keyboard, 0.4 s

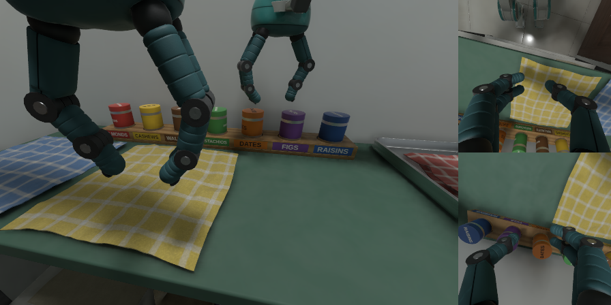R 78 49 333, 0 100 0, -99 0 -14, 50, tips 0 -34 146, 12 33 147, -12 33 147. L -69 68 125, 0 100 1, -100 0 0, 33, tips 0 26 146, 12 -24 147, -12 -25 147. Base. Head -3 27. Camera 182, 0 45 89, 100 0 0

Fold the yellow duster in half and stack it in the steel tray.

R> a17 f1 e1 z13 thumb 0 -7 0 index 0 7 0 middle 0 7 0 L> a6 f3 w3 e1 z23 thumb 0 13 0 index 0 -14 0 middle 0 -12 0
